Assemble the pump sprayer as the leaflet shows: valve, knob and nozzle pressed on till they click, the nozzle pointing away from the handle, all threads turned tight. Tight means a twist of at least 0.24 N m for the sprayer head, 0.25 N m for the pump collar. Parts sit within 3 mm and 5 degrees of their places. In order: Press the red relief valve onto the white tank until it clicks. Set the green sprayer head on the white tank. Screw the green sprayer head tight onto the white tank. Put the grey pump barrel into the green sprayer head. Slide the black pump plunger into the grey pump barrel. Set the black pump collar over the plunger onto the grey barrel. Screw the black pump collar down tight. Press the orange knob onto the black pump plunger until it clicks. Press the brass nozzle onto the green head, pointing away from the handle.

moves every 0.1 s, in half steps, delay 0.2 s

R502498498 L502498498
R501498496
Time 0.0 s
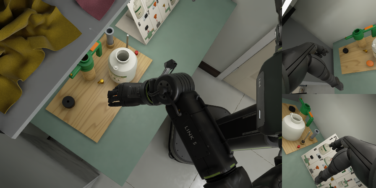C573 R555677397500600500401500515081t513490603i518589604m503590605r489590602l476588586e645649425 L505661294500600500599500485081t513510603i518411604m503410605r489410602l476412586e565616222

R501502492494504501500
R499506482486508500500
R497512468474514500500
R492516455461522498500
R490520443448530494500
R488524429436538492500
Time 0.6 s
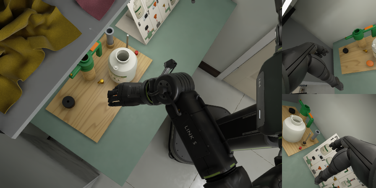C573 R554678395500600494402501518081t513490603i518589604m503590605r489590602l476588586e644649425 L505661294500600500599500485081t513510603i518411604m503410605r489410602l476412586e565616223

R487526419423548487500
R485526409410558483500e476506500
R484526405400568474500e476508500
R484526401391576463500e472514501
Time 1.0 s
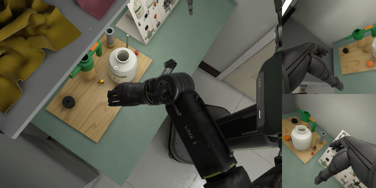C573 R552682382499591458408516537081t513490603i518589604m503590605r489590602l476588586e641648425 L505661294500600500599500485081t513510603i518411604m503410605r489410602l476412586e565616223

R482524402383584453500e469512499
R480524406376590439500e467516499
R479524412372598426500e465518498
R479528420370602412500e465526500
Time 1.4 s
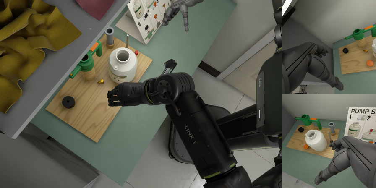C573 R548685366487554417435558548081t513490603i518589604m503590605r489590602l476588586e637650425 L505661294500600500599500485081t513510603i518411604m503410605r489410602l476412586e565616223

R478534431368604400500e467530499
R480542440368606390500e469536497 Le498502502
R484550450368606380500e473540494 L504500497
R489560457369604372500e473542494
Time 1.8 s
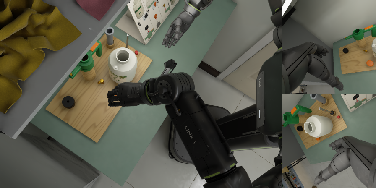C573 R543688353451505413492599510081t513490603i518589604m503590605r489590602l476588586e632655425 L505661294500600500599500485081t513510603i518411604m503410605r489410602l476412586e565616223

R496568464370600367500e479550493
R503574467372596365500e481548493
R507576470376590365500e485552492
R514576473381586368500e488550492
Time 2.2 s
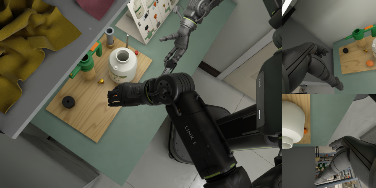C573 R540697348412505453538566435081t513490603i518589604m503590605r489590602l476588586e629661424 L505662293500600500599500485081t513510603i518411604m503410605r489410602l476412586e565616222

R518574475388580375500e495550493
R520570476393574382500
R521566478403568392500
R521560482411562403500
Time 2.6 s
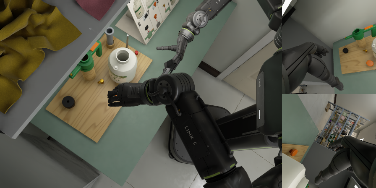C573 R541709346412543478523495403081t513490603i518589604m503590605r489590602l476588586e627667423 L505662293500600500599500485081t513510603i518411604m503410605r489410602l476412586e565616222

R522552486423556415500
R520544488433550428500e507532493
R517536491445542440500
R513528492458532454500
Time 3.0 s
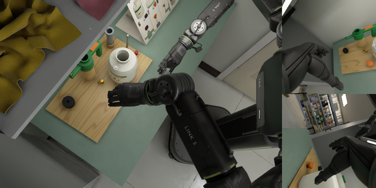C573 R545720343438574474472448419081t513490603i518589604m503590605r489590602l476588586e628674422 L505662293500600500599500485081t513510603i518411604m503410605r489410602l476412586e565616222

R509518494470522468500
R506510497483512483500
R504504497492506491500
hold
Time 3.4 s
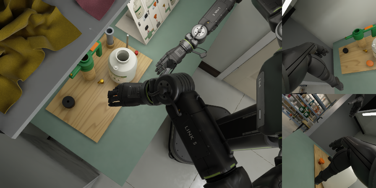C573 R547725341456582463441442444081t513490603i518589604m503590605r489590602l476588586e629678421 L505662293500600500599500485081t513510603i518411604m503410605r489410602l476412586e565616222

hold
hold
hold
hold
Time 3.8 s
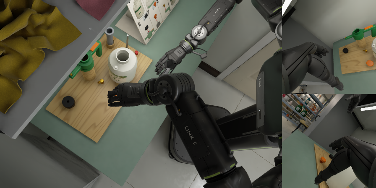C573 R547726341457582462438443446081t513490603i518589604m503590605r489590602l476588586e629678421 L505662293500600500599500485081t513510603i518411604m503410605r489410602l476412586e565616222

hold
R504498499
hold
hold
R504498497
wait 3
L513490494502506502500
L525482492505512505500
L542468485510528512500
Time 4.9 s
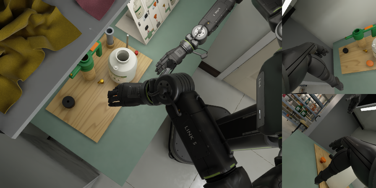C573 R548726341457582462438443446081t513490603i518589604m503590605r489590602l476588586e629678421 L505662293500600500599500485081t513510603i518411604m503410605r489410602l476412586e565616222

L556456481517544517500
L567444475522558523500
L576432471527566526500
L588422467529564530500
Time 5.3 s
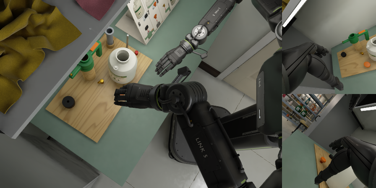C573 R548726341457582462438443446081t513490603i518589604m503590605r489590602l476588586e629678421 L511657292494600506595507470081t513510603i518411604m503410605r489410602l476412586e568616215

L596418466530560532500e567546392
L608420464528556534500e574548396
L615428463528552536500
L623434459527548538500
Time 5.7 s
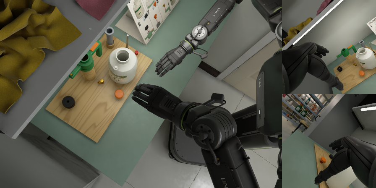C573 R548726341457582462438443446081t513490603i518589604m503590605r489590602l476588586e629678421 L526644287482595527574531440081t513510603i518411604m503410605r489410602l476412586e580624193

L627440459524542536500
L625440459519534529500
L618442464514524522500
L597448472508516513500
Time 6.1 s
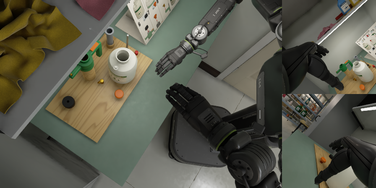C573 R548726341457582462438443446081t513490603i518589604m503590605r489590602l476588586e629678421 L542634282473586542553550432081t513510603i518411604m503410605r489410602l476412586e589632182

L574460482
L545476490
hold
hold
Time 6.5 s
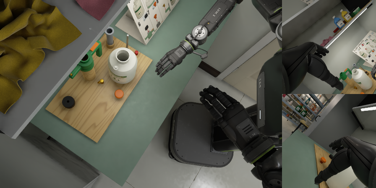C573 R548726341457582462438443446081t513490603i518589604m503590605r489590602l476588586e629678421 L557626278470582549543557430081t513510603i518411604m503410605r489410602l476412586e598637176

hold
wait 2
L504498499
L506496499
hold
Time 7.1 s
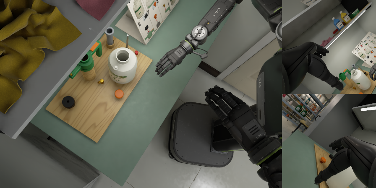C573 R548726341457582462438443446081t513490603i518589604m503590605r489590602l476588586e629678421 L558626278470582549543557430081t513510603i518411604m503410605r489410602l476412586e598637176

hold
hold
hold
B501502498
B503508494
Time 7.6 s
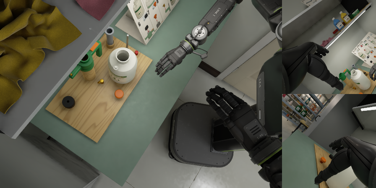C573 R548726341457582462438443446081t513490603i518589604m503590605r489590602l476588586e629678421 L559625278470582549543557430081t513510603i518411604m503410605r489410602l476412586e599637176

B506518487
B510528480
B513537473
B517545467
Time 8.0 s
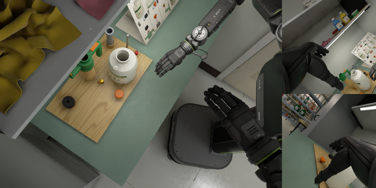C573 R547726339456582463437443448081t513490603i518589604m503590605r489590602l476588586e630678416 L556625276472582550540557428081t513510603i518411604m503410605r489410602l476412586e591637172

B520552461
B522557457
B524562454
B525566451
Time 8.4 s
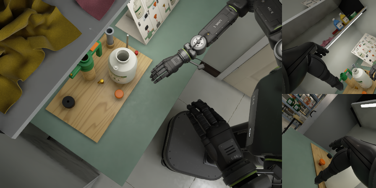C573 R542726332453582468432443454081t513490603i518589604m503590605r489590602l476588586e631678404 L545625268477582552534557425081t513510603i518411604m503410605r489410602l476412586e575637163

B526568449
B527568449
B527567450
B525564452
